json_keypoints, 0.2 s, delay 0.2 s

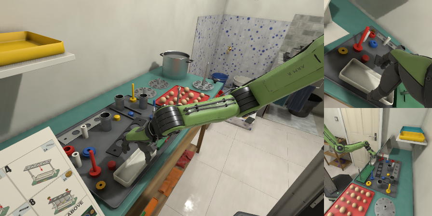R 497 -491 63, -1 -1 -100, 42 -91 0, 79, tips 15 0 124, 24 94 126, 6 94 125, -10 40 67. Base. Camera 689 -112 545, -50 -67 -55, -82 56 7
{"arm": {"points": [499.2, -490.0, 183.4, 476.5, -445.7, 63.5, 518.5, -535.6, 63.4], "thumb": [14.9, -0.4, 124.4], "index": [23.5, 93.8, 125.6], "middle": [6.0, 94.0, 125.4], "ring": [-10.1, 40.1, 66.6]}, "base": [0.0, 0.0, 0.000]}

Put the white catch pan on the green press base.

{"arm": {"points": [494.9, -493.0, 161.6, 475.8, -447.3, 41.5, 518.1, -537.5, 41.8], "thumb": [15.0, -0.7, 124.3], "middle": [6.0, 94.1, 125.4], "ring": [-10.1, 40.2, 66.3]}}
